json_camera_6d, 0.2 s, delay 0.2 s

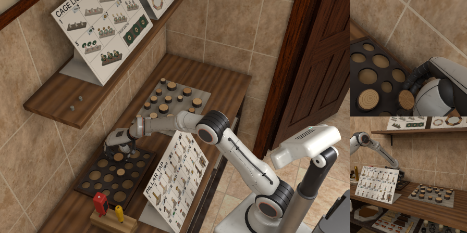R -285 201 1819, -4 67 74, -96 -23 15, 49, tips 21 29 176, 34 100 178, 9 100 178, -14 61 79, -31 59 72. Base. Camera 1523, 1 -67 -74
{"arm": {"position": [-0.285, 0.201, 1.819], "rotation": [-0.273, 0.709, -0.651, -0.961, -0.230, 0.153], "gripper": 0.049, "thumb": [0.021, 0.029, 0.176], "index": [0.034, 0.100, 0.178], "middle": [0.009, 0.100, 0.178], "ring": [-0.014, 0.061, 0.079], "little": [-0.031, 0.059, 0.072]}, "base": [0.000, 0.000, 0.000]}

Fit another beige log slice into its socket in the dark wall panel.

{"arm": {"position": [-0.281, 0.177, 1.800], "rotation": [-0.273, 0.709, -0.651, -0.961, -0.230, 0.152], "gripper": 0.056, "thumb": [0.021, 0.027, 0.176], "index": [0.034, 0.106, 0.178], "middle": [0.009, 0.104, 0.178], "ring": [-0.014, 0.058, 0.084], "little": [-0.031, 0.057, 0.077]}, "base": [0.000, 0.000, 0.000]}
